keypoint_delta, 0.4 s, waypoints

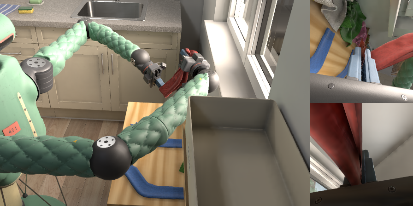R 137 567 1210, -34 -9 94, -88 -32 -35, 4. L 67 741 1188, 57 38 -73, 11 -91 -39, 4. Camera 933, 1 56 83, 100 -3 0

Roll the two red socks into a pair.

R509512522492503497501502500 L495497503503505505512494507
